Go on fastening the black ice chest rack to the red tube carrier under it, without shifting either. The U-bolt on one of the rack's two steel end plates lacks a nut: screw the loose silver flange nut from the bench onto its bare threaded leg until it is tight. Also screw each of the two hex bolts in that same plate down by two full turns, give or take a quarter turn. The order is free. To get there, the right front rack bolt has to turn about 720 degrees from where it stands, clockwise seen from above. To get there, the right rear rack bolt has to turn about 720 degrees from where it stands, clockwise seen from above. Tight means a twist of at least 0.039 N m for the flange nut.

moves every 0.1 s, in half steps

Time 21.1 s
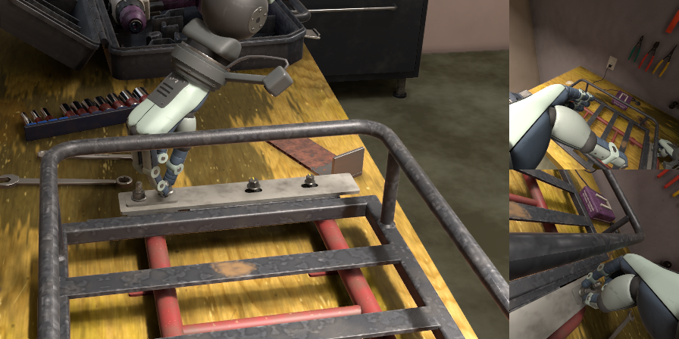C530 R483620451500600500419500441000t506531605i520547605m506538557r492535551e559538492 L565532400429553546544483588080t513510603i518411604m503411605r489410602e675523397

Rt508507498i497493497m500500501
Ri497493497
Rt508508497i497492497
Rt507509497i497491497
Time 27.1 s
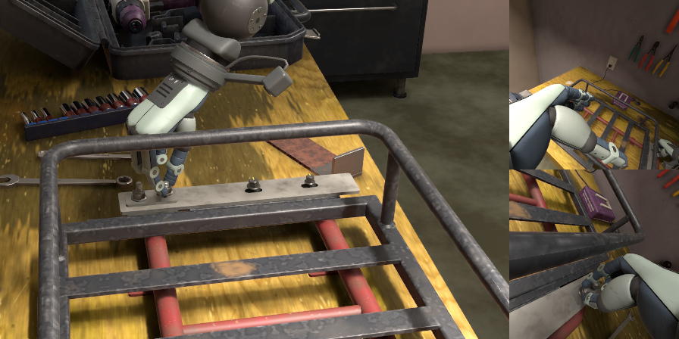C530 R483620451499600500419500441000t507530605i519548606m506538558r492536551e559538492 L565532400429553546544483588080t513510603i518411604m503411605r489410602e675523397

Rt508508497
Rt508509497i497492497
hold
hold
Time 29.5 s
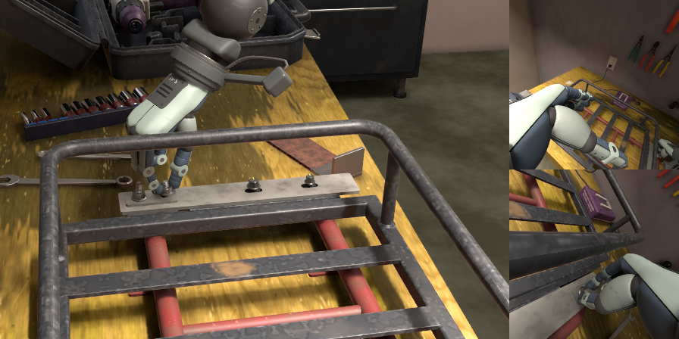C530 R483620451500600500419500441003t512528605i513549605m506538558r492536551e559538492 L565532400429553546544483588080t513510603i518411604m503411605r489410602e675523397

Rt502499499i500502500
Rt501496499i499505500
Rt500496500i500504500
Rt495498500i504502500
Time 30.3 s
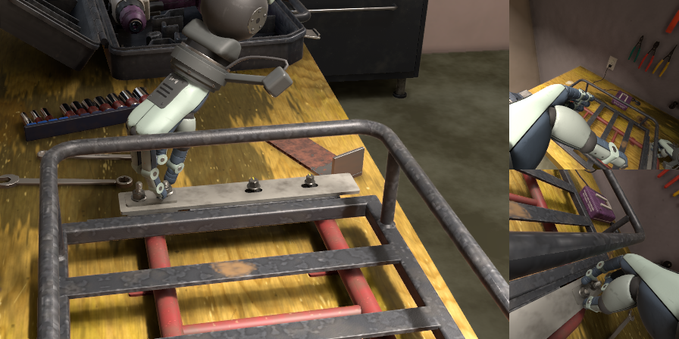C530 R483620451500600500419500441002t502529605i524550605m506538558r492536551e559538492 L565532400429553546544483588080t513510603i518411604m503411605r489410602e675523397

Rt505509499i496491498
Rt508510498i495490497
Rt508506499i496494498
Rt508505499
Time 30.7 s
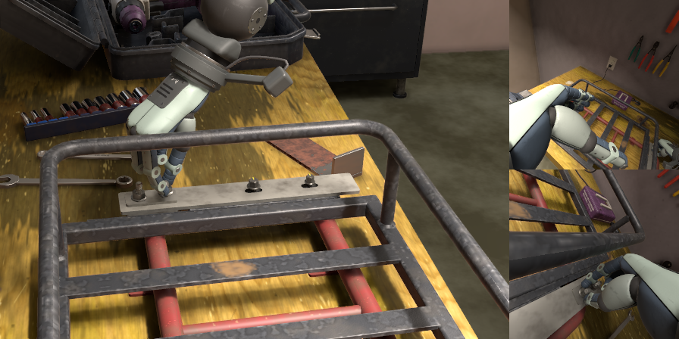C530 R483620451500600500419500441000t505532604i520547605m506538558r492536551e559538492 L565532400429553546544483588080t513510603i518411604m503411605r489410602e675523397

Rt508505499
Rt508507498i497493497
Rt509508498i497493497
Rt508508497i496493497
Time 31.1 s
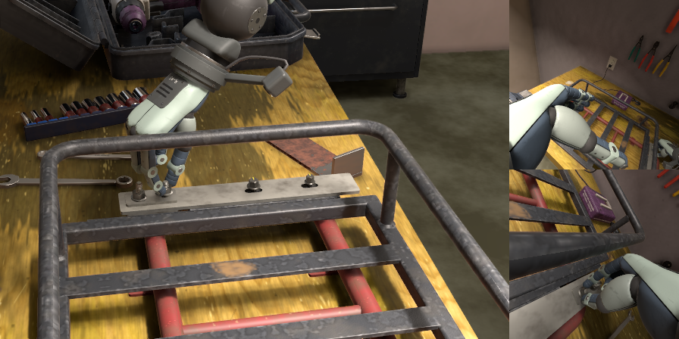C530 R483620451500600500419500441001t508530605i517549605m506538558r492536551e559538492 L565532400429553546544483588080t513510603i518411604m503411605r489410602e675523397

R502500504t508509497i497492497
hold
hold
Rt502500500i500501500
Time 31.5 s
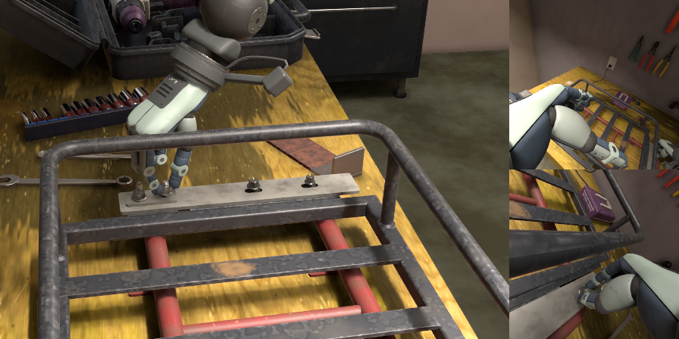C530 R483620451499600500419500441003t513528605i513550605m506538558r492536551e559538492 L565532400429553546544483588080t513510603i518411604m503411605r489410602e675523397

Rt501496500i499504500
Rt501496499i499504499
Rt497497499i502503499
Rt493500500i507500500
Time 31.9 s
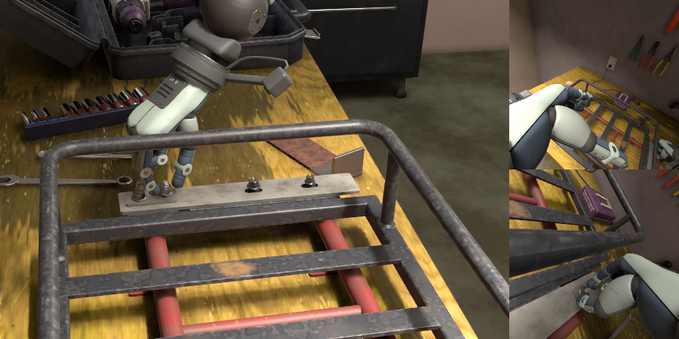C530 R483620451500600500419500441008t513525604i513553605m506538558r492536551e559538492 L565532400429553546544483588080t513510603i518411604m503411605r489410602e675523397

Rt489503500i510497500
Rt490505500i509495500
Rt496507500i503494500
Rt504509499i498492499
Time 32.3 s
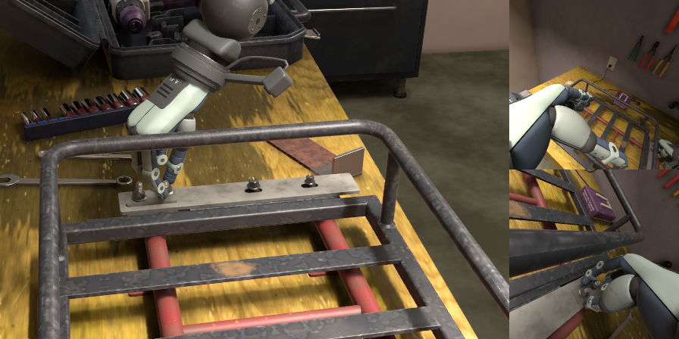C530 R483620451500600500419500441001t502530605i523548605m506538558r492536551e559538492 L565532400429553546544483588080t513510603i518411604m503411605r489410602e675523397

Rt508510498i495490497
Rt509506499i496492498
hold
Rt508505499i497494498
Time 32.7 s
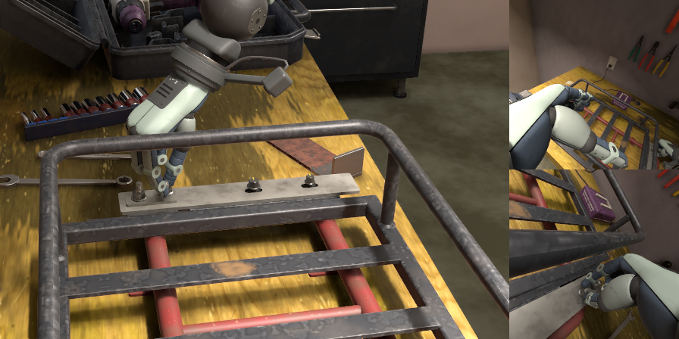C530 R483620451500600500419500441000t506532605i521547606m506538558r492536551e559538492 L565532400429553546544483588080t513510603i518411604m503411605r489410602e675523397

Ri496493497
Rt508507498
Rt508508497i496492496
hold
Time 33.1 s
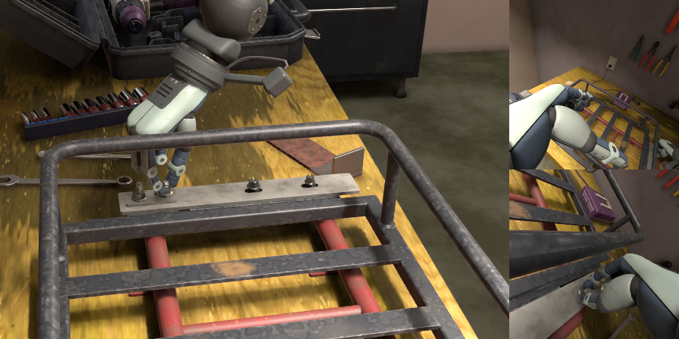C530 R483620451500600500419500441002t510529605i516549606m506538558r492536551e559538492 L565532400429553546544483588080t513510603i518411604m503411605r489410602e675523397

Rt507510496i498491496
hold
Rt502500500i498500500
R502498502t502497500i499503500
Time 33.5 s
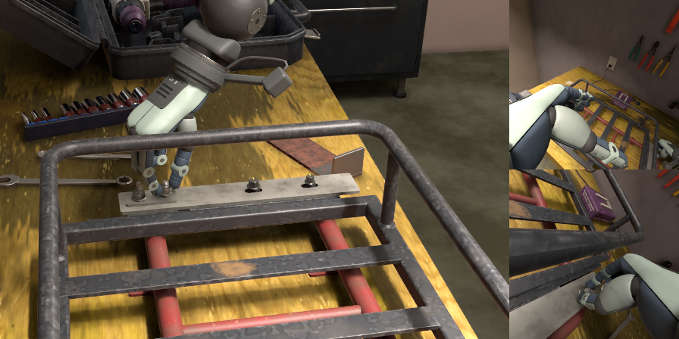C530 R483620451500600500419500441003t513528605i514550605m506538558r492536551e559538492 L565532400429553546544483588080t513510603i518411604m503411605r489410602e675523397

Rt501496500i499504500
Rt499497499i501503499
Rt494499500i505501500
Rt490502500i508498500
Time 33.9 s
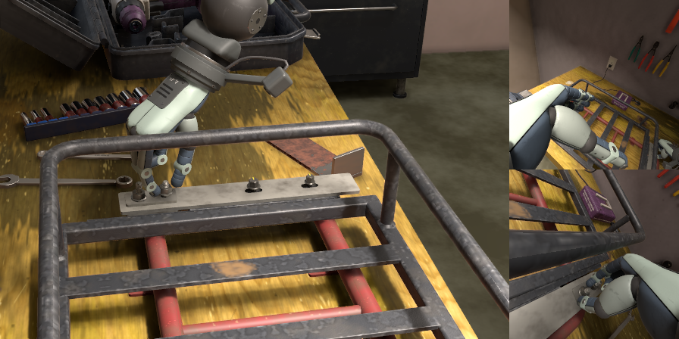C530 R483620451500600500419500441009t510525605i516554605m506538558r492536551e559538492 L565531400429553546544483588080t513510603i518411604m503411605r489410602e675523397

Rt490505500i510496500
Rt494506500i506494500
Rt501508499i500493499
Rt506510499i495490498
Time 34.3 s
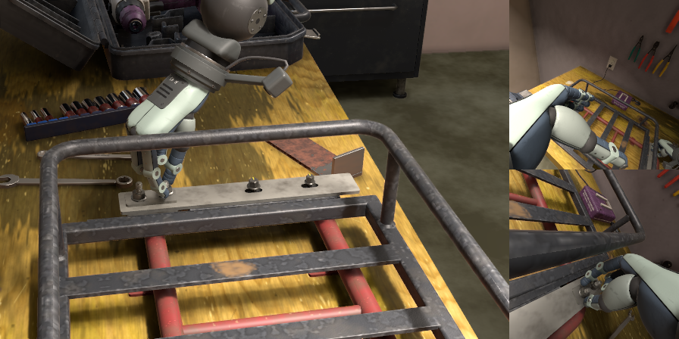C530 R483620451500600500419500441000t504532604i523547605m506538558r492536551e559538492 L565532400429553546544483588080t513510603i518411604m503411605r489410602e675523397

Rt508510498i495490497
Rt508505499i496494498
hold
Rt508506498
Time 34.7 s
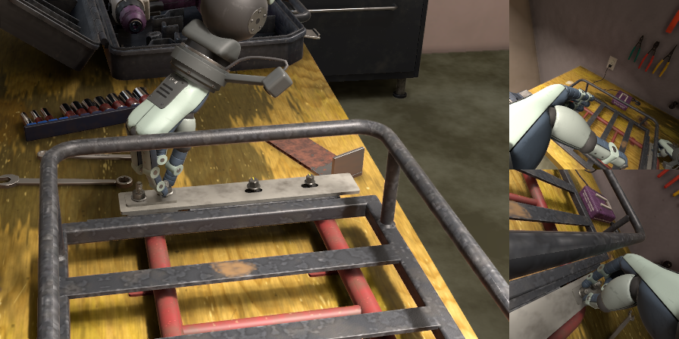C530 R483620451500600500419500441000t506531605i520547605m506538558r492536551e559538492 L565532400429553546544483588080t513510603i518411604m503411605r489410602e675523397

Rt508507498i497493497
Rt508508498
Rt508509497i497492496
Rt508509497
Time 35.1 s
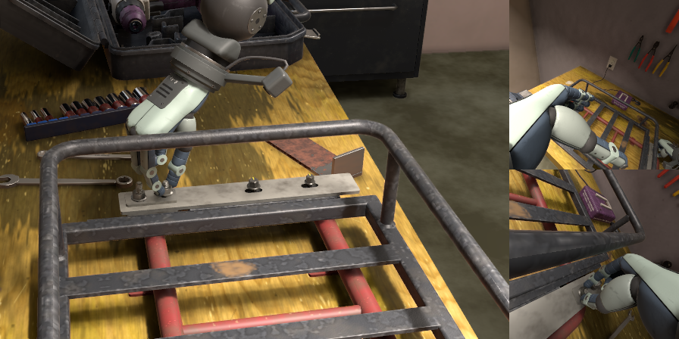C530 R483620451500600500419500441002t510529605i516549605m506538558r492536551e559538492 L565532400429553546544483588080t513510603i518411604m503411605r489410602e675523397

Rt507510496i498491496
Ri499491497
Rt502499499i498502500
Rt501496500i499504500
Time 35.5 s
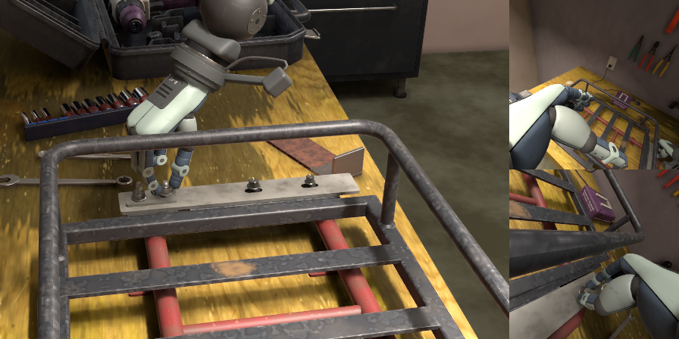C530 R483620451500600500419500441004t513528605i513550605m506538558r492536551e559538492 L565532400429553546544483588080t513510603i518411604m503411605r489410602e675523397

Rt500496500i500504500
R502500502t496498500i503502500
Rt492501500i508500500
Rt489504500i510496500
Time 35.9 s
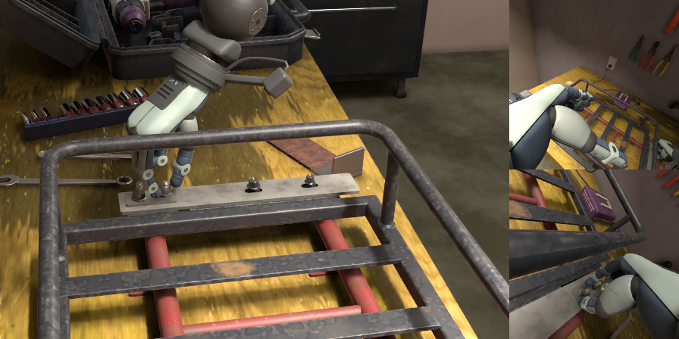C530 R483620451500600500419500441008t508525605i518553605m506538558r492536551e559538492 L565531400429553546544483588080t513510603i518411604m503411605r489410602e675523397

Rt492506500i508495500
Rt498507499i502494499
Rt505509499i497491498
Rt508510498i495490497
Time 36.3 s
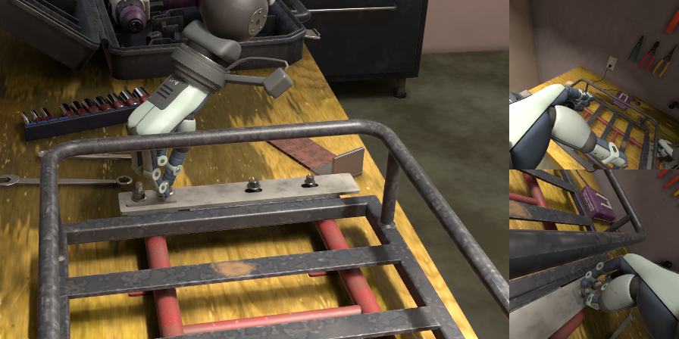C530 R483620451500600500419500441000t504532604i522546605m506538558r492536551e559538492 L565532400429553546544483588080t513510603i518411604m503411605r489410602e675523397

Rt508506499i496493498
Rt508505499
Ri497494498
Rt508506498i497493497
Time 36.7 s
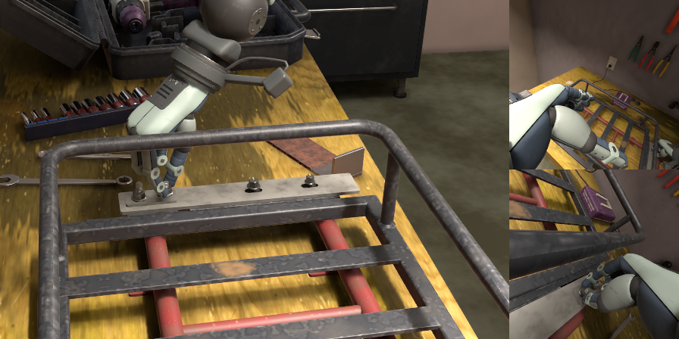C530 R483620451499600500419500441000t506531605i520547605m506538558r492536551e559538492 L565532400429553546544483588080t513510603i518411604m503411605r489410602e675523397

Rt508507498i496493497
Rt508508497
Ri497492497
Rt507510497
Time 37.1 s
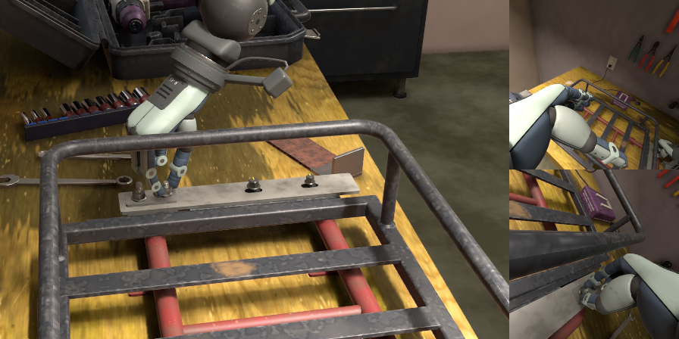C530 R483620451499600500419500441002t511529605i515549606m506538558r492536551e559538492 L565532400429553546544483588080t513510603i518411604m503411605r489410602e675523397

hold
Rt502500500i498501500
Rt502497499i498503499
Rt501496499i498504499
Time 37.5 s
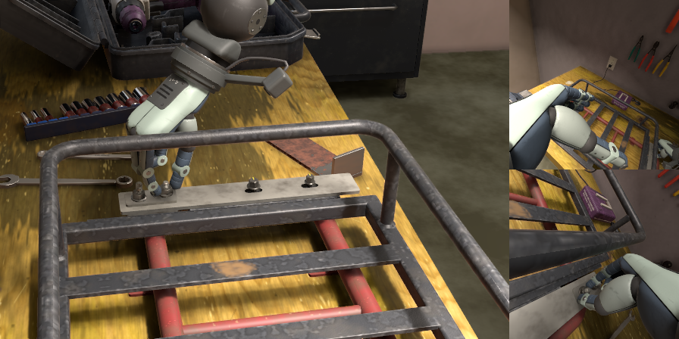C530 R483620451500600500419500441006t513527605i513552605m506538558r492536551e559538492 L565532400429553546544483588080t513510603i518411604m503411605r489410602e675523397

Rt498497499i501503499
Rt494499500i506501500
Rt490503500i510498500
Rt490505500i509495500
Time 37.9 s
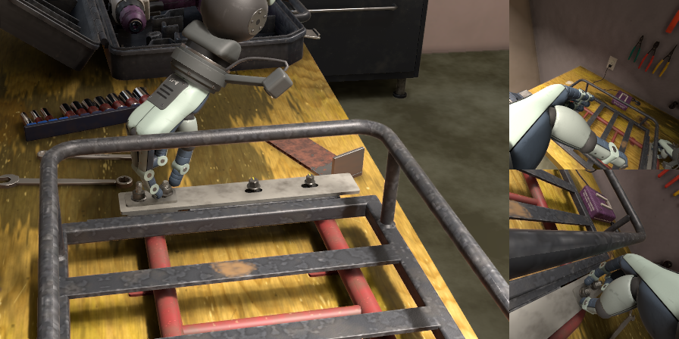C530 R483620451500600500419500441007t506526604i521553605m506538558r492536551e559538492 L565531400429553546544483588080t513510603i518411604m503411605r489410602e675523397

Rt495506500i505494500
Rt502508500i499492499
Rt507510499i495490498
Rt508509498i495490497
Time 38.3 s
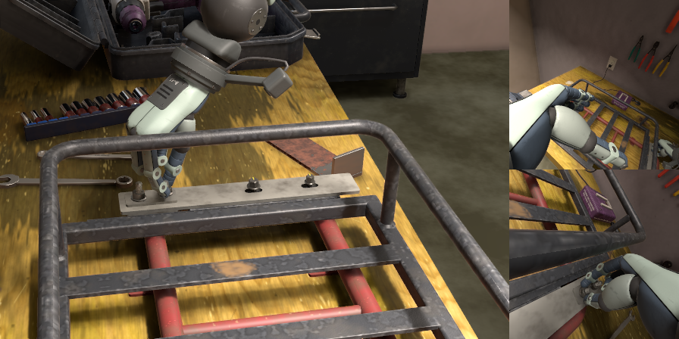C530 R483620451500600500419500441000t504532604i522546605m506538558r492536551e559538492 L565532400429553546544483588080t513510603i518411604m503411605r489410602e675523397

Rt508505499i496494498
Rt508505499
Rt508506498
Rt508507498i497494497
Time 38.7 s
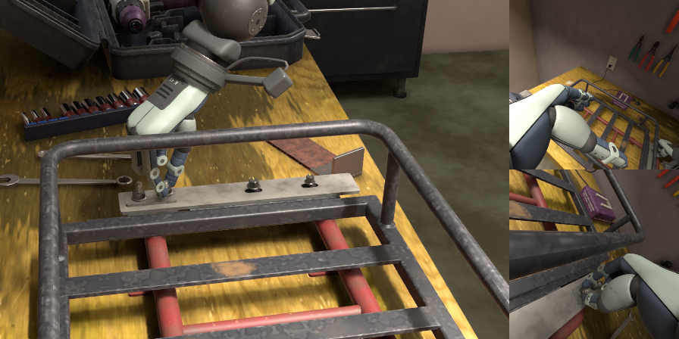C530 R483620451499600500419500441000t507530605i519547605m506538558r492536551e559538492 L565532400429553546544483588080t513510603i518411604m503411605r489410602e675523397

Rt509508498i497493497
Rt508509497i497492496
Rt507510497i497491497
hold
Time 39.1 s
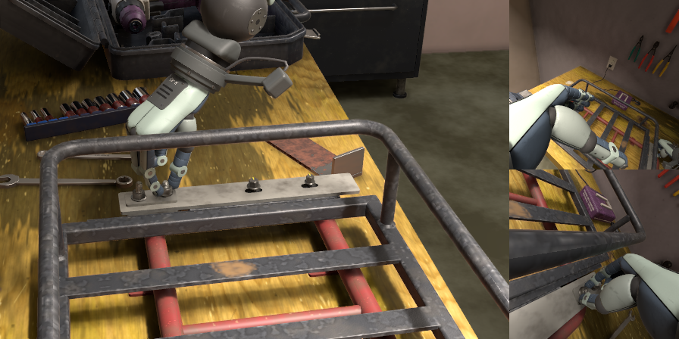C530 R483620451500600500419500441003t512529605i514550606m506538558r492536551e559538492 L565532400429553546544483588080t513510603i518411604m503411605r489410602e675523397

Rt505511496
Rt502498499i500502499
Rt501495499i499504499
Rt499496500i500504500
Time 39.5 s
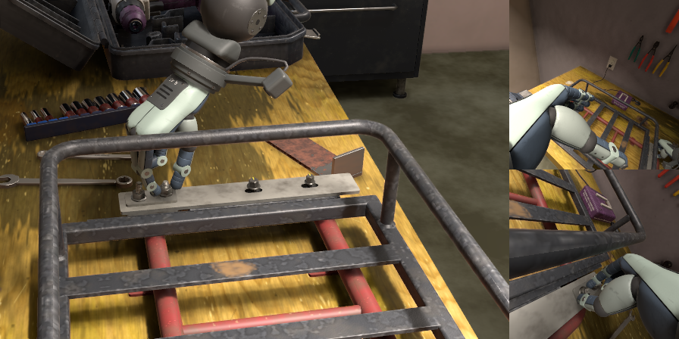C530 R483620451500600500419500441007t514526604i513552605m506538558r492536551e559538492 L565532400429553546544483588080t513510603i518411604m503411605r489410602e675523397

Rt495498500i504502500
Rt491502500i509499500
Rt489505500i510496500
Rt493506500i507495500
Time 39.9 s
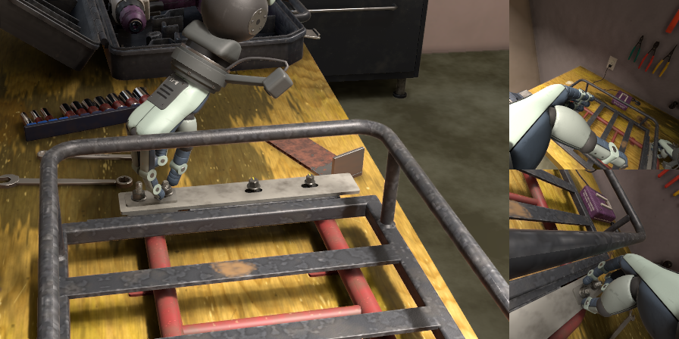C530 R483620451500600500419500441005t503527605i522551605m506538558r492536551e559538492 L565531400429553546544483588080t513510603i518411604m503411605r489410602e675523397

Rt499507499i501493499
Rt506509499i497491498
Rt508510498i494490497
Rt508506499i496494498
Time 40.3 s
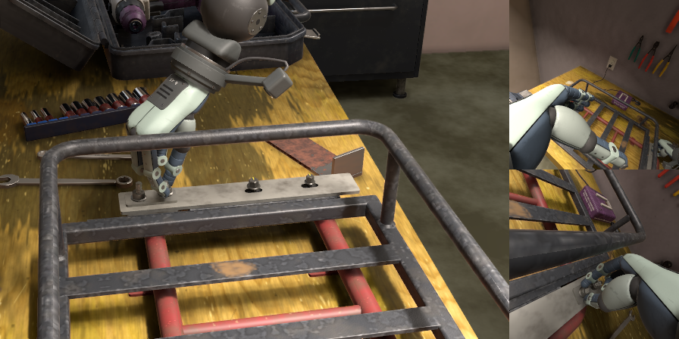C530 R483620451500600500419500441000t505533604i521546605m506538558r492536551e559538492 L565532400429553546544483588080t513510603i518411604m503411605r489410602e675523397

Rt508505499
Ri497494498
Rt508507498i497494497
Rt508508498i497493497
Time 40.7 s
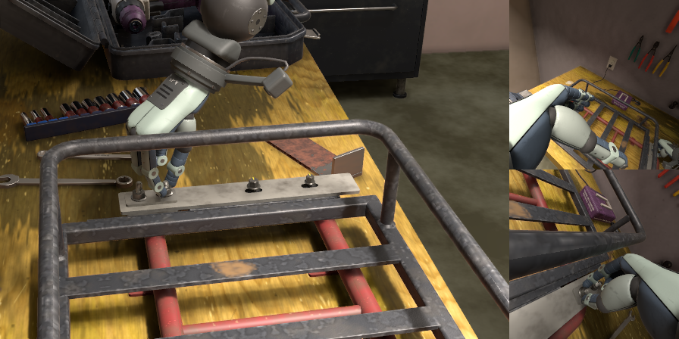C530 R483620451500600500419500441000t507530605i518548605m506538558r492536551e559538492 L565532400429553546544483588080t513510603i518411604m503411605r489410602e675523397

Rt508509497i497492497
Rt508509497
Ri498491497
hold
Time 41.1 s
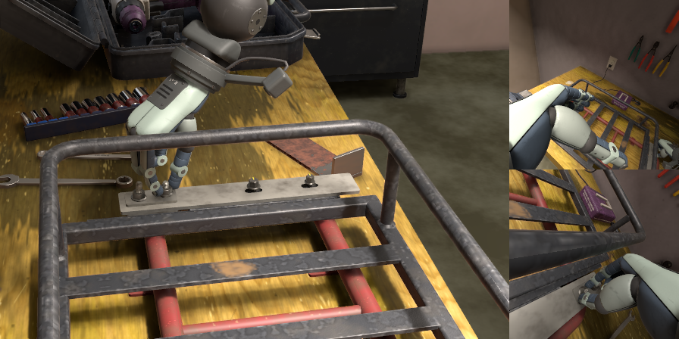C530 R483620451499600500419500441003t512529605i514550606m506538558r492536551e559538492 L565532400429553546544483588080t513510603i518411604m503411605r489410602e675523397

Rt502499499i499501499
Rt501496499i499504499
hold
Rt497498500i502503500
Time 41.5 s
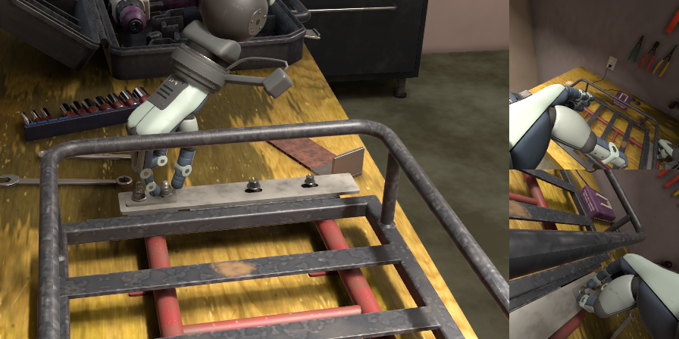C530 R483620451500600500419500441008t513525604i513553605m506538558r492536551e559538492 L565532400429553546544483588080t513510603i518411604m503411605r489410602e675523397

Rt493500500i507500500
Rt490503500i510497500
Rt491505500i509495500
Rt496507500i503494500
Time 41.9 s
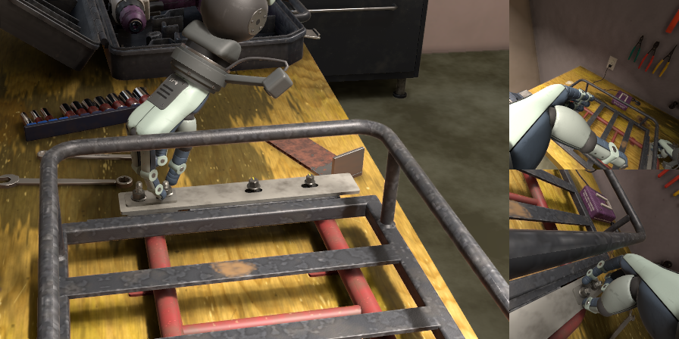C530 R483620451500600500419500441005t504527604i523551605m506538558r492536551e559538492 L565531400429553546544483588080t513510603i518411604m503411605r489410602e675523397

Rt503509500i498492499
Rt508510499i495490498
Rt509506499
hold
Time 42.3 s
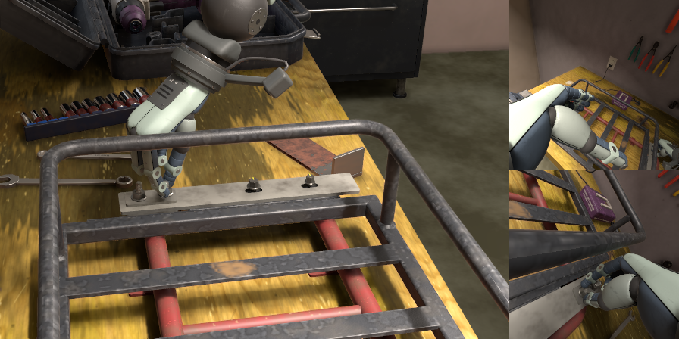C530 R483620451500600500419500441000t506532605i521546606m506538558r492536551e559538492 L565531400429553546544483588080t513510603i518411604m503411605r489410602e675523397

Ri497494497
Rt507506498i496493497
Rt508507498
R502500504t508508497i496493496
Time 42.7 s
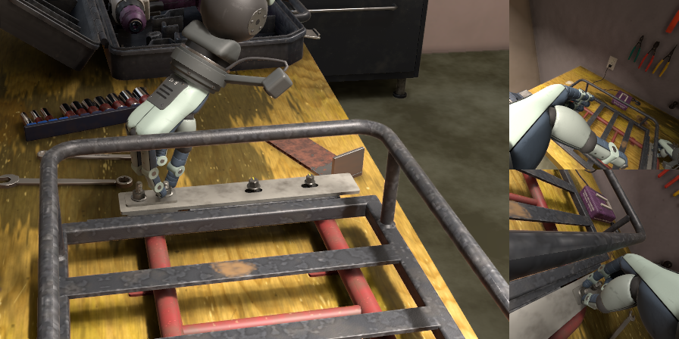C530 R483620451499600500419500441001t508530605i518548606m506538558r492536551e559538492 L565532400429553546544483588080t513510603i518411604m503411605r489410602e675523397

Rt508509497
Ri497491497
Rt506510496
Rt502500499i499500500
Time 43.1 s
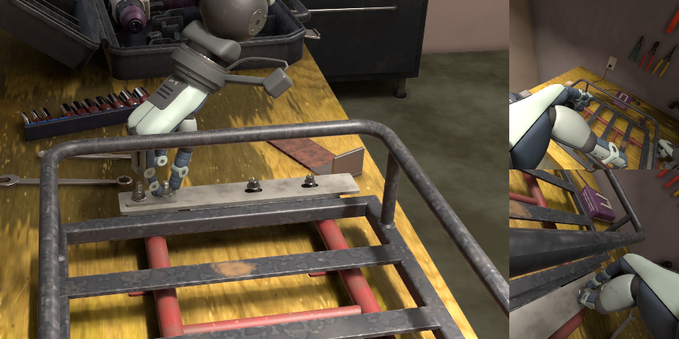C530 R483621451499600500419500441003t513529605i513550606m506538558r492536551e559538492 L565532400429553546544483588080t513510603i518411604m503411605r489410602e675523397

Rt501497500i500502500
Rt501496500i500504500
Rt499497500i501503500
Rt494499500i505501500
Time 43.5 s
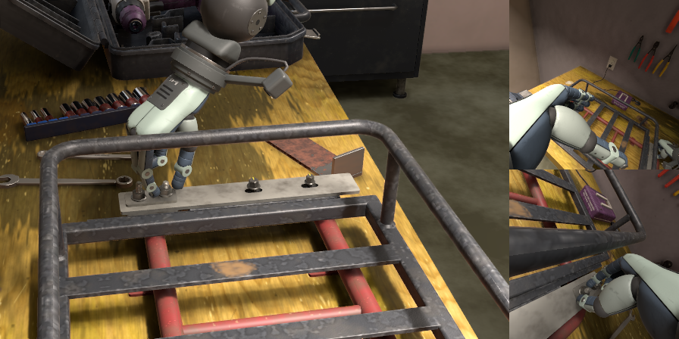C530 R483621451500600500419500441008t514525605i513553606m506538558r492536551e559538492 L565532400429553546544483588080t513510603i518411604m503411605r489410602e675523397

Rt490502500i509498500
Rt489505500i509496500
Rt494506499i506494499
Rt501508499i500493498
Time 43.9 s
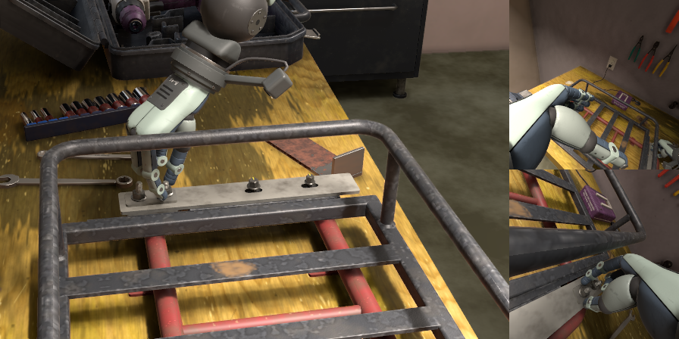C530 R483621451500600500419500441001t502529604i524549605m506538558r492536551e559538492 L565532400429553546544483588080t513510603i518411604m503411605r489410602e675523397

Rt507510499i496490498
Rt508510499i495490497
Rt508505499i496494498
Rt508505499
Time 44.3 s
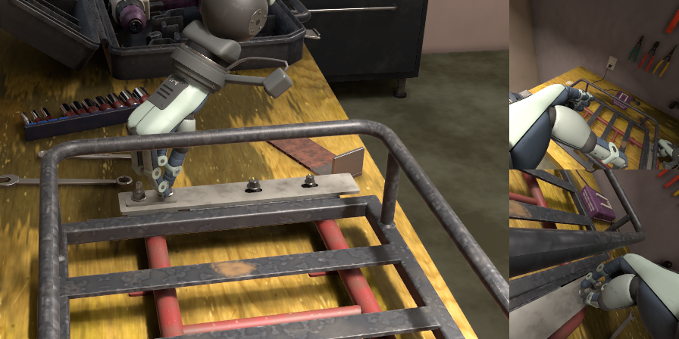C530 R483621451500600500419500441000t505532605i520547605m506538558r492536551e559538492 L565532400429553546544483588080t513510603i518411604m503411605r489410602e675523397

hold
Rt508507498i497493497
Rt508508497i496493496
Rt508508497
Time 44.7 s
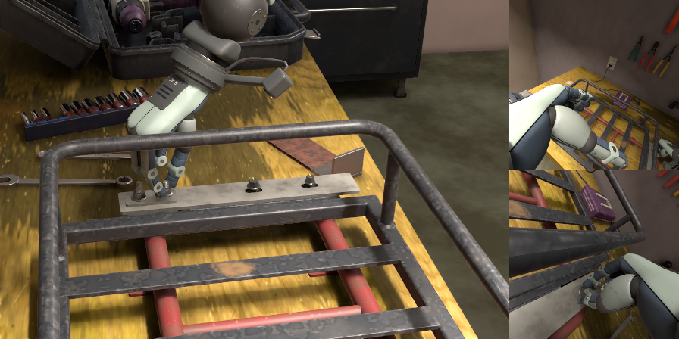C530 R483621451500600500419500441001t509530605i517549605m506538558r492536551e559538492 L565532400429553546544483588080t513510603i518411604m503411605r489410602e675523397

Rt508509497i497491497
hold
hold
Rt502499499i499501499
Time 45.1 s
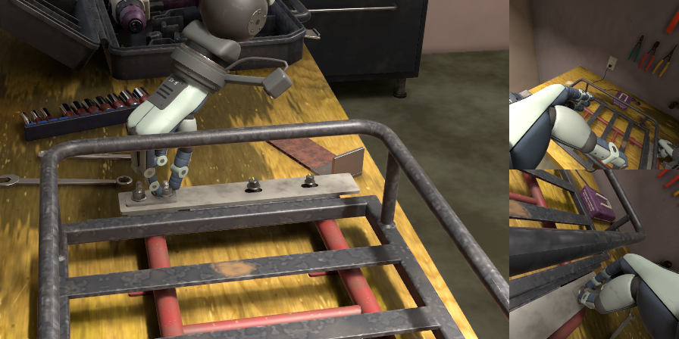C530 R483621451499600500419500441003t513529605i513550606m506538558r492536551e559538492 L565532400429553546544483588080t513510603i518411604m503411605r489410602e675523397

Rt501496499i499504499
Rt500496499
Rt496498500i503502500
Rt492501500i508500500
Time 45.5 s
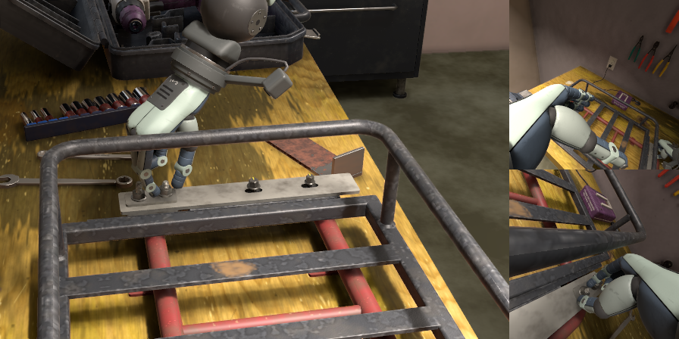C530 R483621451500600500419500441009t511525604i515554605m506538558r492536551e559538492 L565531400429553546544483588080t513510603i518411604m503411605r489410602e675523397

Rt489504500i510497500
Rt492506500i508495500
Rt497507500i502493500
Rt504509499i497491498
